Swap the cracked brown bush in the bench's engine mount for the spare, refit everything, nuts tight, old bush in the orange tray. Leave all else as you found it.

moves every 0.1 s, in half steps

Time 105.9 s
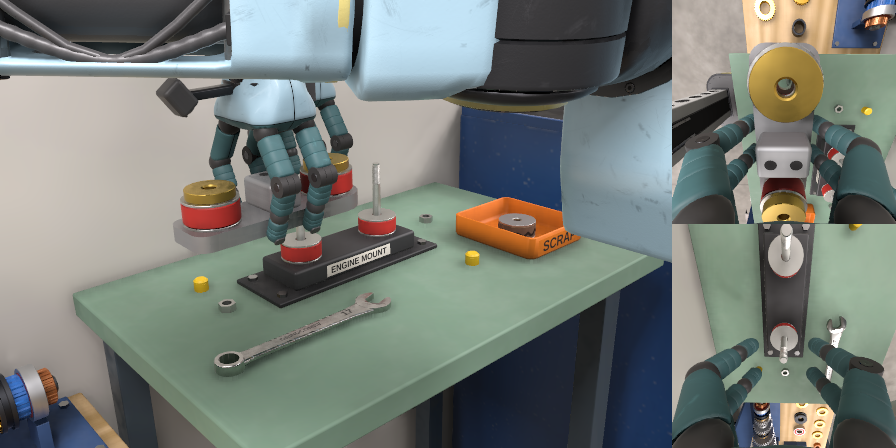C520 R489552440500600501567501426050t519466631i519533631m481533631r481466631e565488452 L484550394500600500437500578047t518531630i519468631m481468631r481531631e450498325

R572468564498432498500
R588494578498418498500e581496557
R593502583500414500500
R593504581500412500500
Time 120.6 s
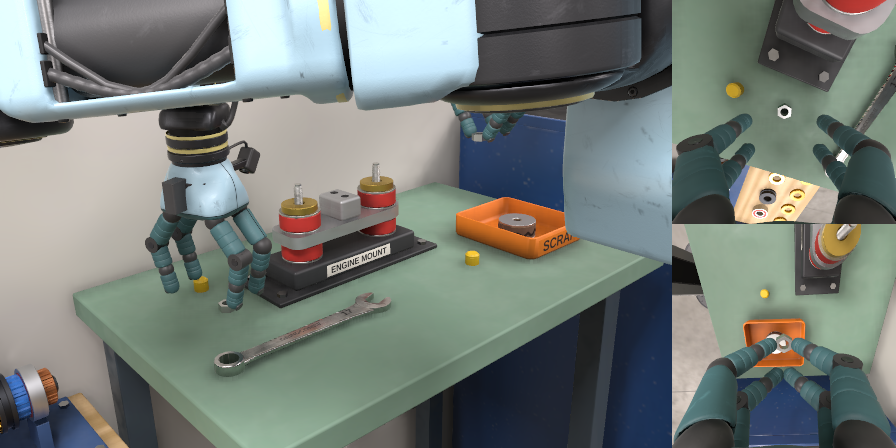C520 R546548464500600500440500580014t519485631i519515631m481507630r481492630e623491469 L465576417500600500587500450066t518542630i519459631m481459631r481541631e452509341

R451496495500474500500e446488506
R422496491500462500500
R406496492502454502500
R400496490502452502500
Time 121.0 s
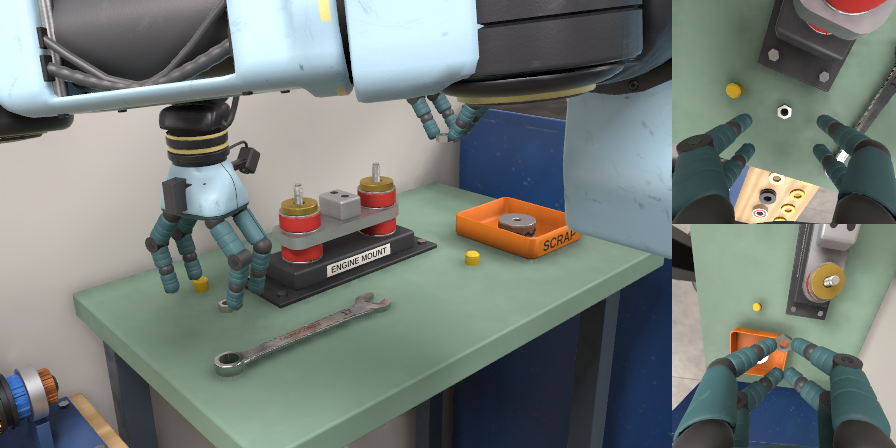C520 R532547463501600500423501563014t519485631i519515631m481507630r481492630e610489470 L465576417500600500587500450066t518542630i519459631m481459631r481541631e452509342

R404494490500454502500
R416494490500458502500
R428496492500464502500
R441498495500470502500
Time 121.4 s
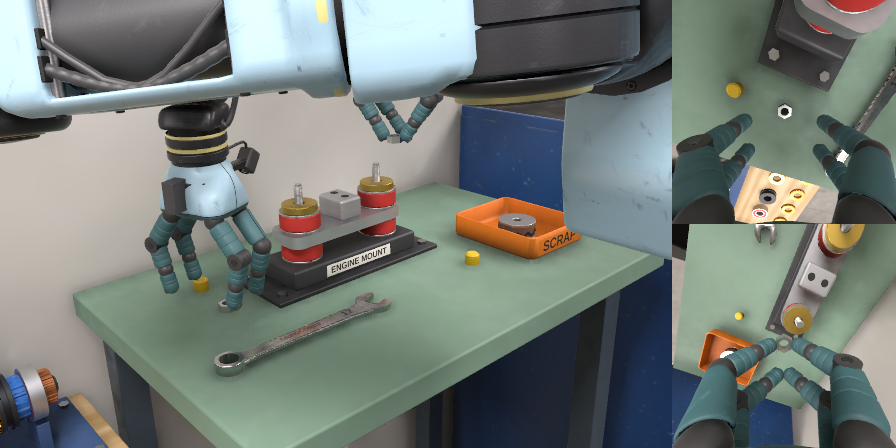C520 R517547462501600500409501542014t519485631i519515631m481507630r481492630e594489468 L465576416500600501587500450066t518542630i519459631m481459631r481541631e452509341

R455498496500476502500
R473498496
R490498497
hold
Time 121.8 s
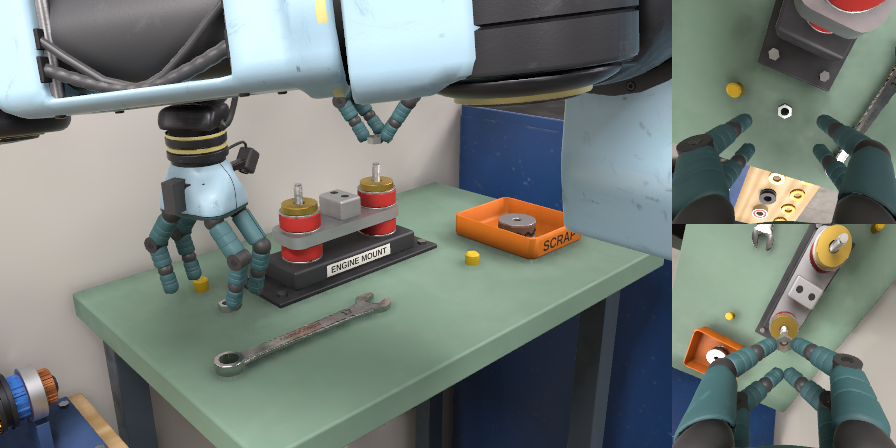C520 R512547461500600500406500534014t519485631i519515631m481507630r481492630e588490466 L464576416500600501587500450066t518542630i519459631m481459631r481541631e452509341

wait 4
R502500500
hold
hold
R504510499
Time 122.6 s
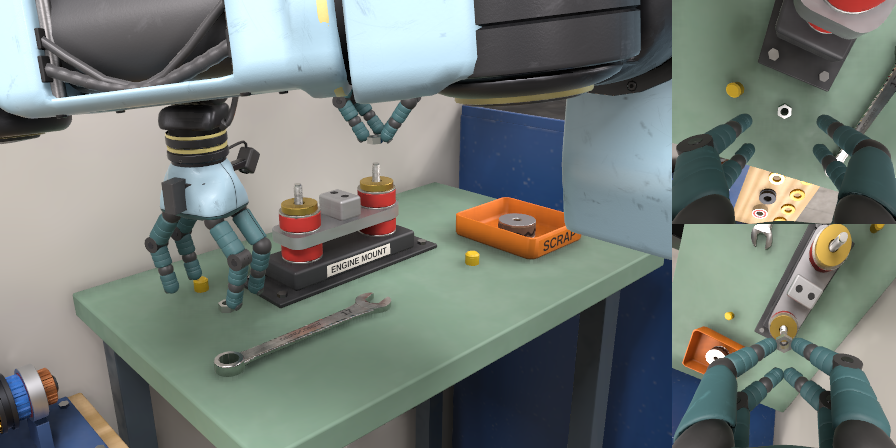C520 R512547462500600500406500534014t519485631i519515631m481507630r481492630e588490466 L465576416500600501587500450066t518542630i519459631m481459631r481541631e452509341

R504520499
R504526499
R502528502
R502528500
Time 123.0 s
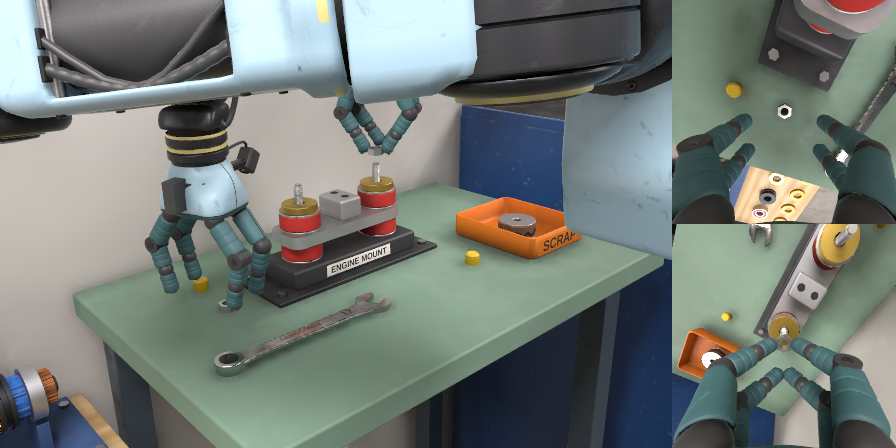C520 R512550462500600500406500534014t519485631i519515631m481507630r481492630e588492467 L465576416500600501587500450066t518542630i519459631m481459631r481541631e452509341

R502526500
R502524498
R502522500
R502520500
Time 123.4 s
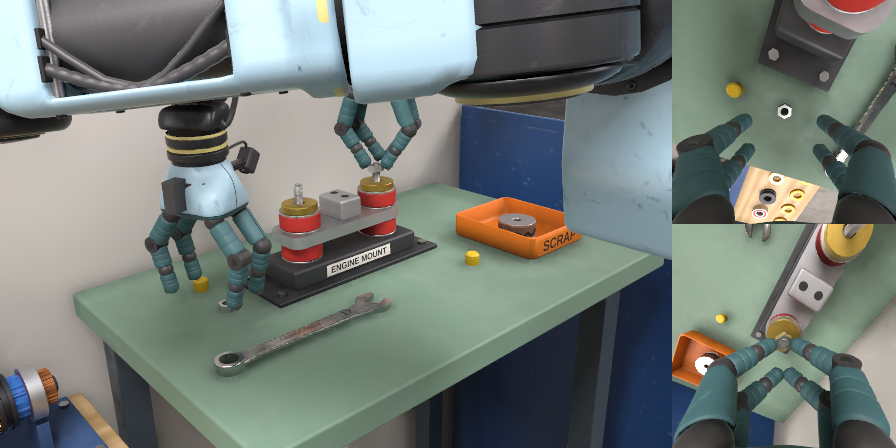C520 R512556462500600500406500534012t519486631i519514631m481507630r481492630e588494467 L465576416500600501587500450066t518542630i519459631m481459631r481541631e452509341

R502516500
R502510500i500499500
Ri500499500
hold
